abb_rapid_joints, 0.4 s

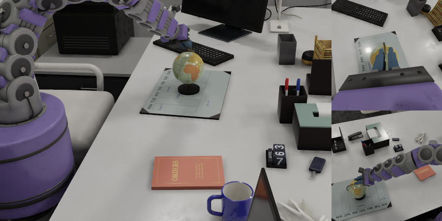R joints -5 11 26 24 -142 0 -110, 713 -78 214, 76 15 -63, 37 -90 23, 13. Torso joints 33. Camera -451 -1176 805, 60 64 -48, 71 -70 -5
MoveAbsJ [-5.2,11.4,25.8,24.4,-142.4,0.4,-109.9], vmax, fine, tool0;
g_MoveTo 13.4;
Set_torso [32.9];

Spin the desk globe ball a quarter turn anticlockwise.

MoveAbsJ [4.3,12.8,20.5,23.5,-137.2,-5.3,-102.7], vmax, fine, tool0;
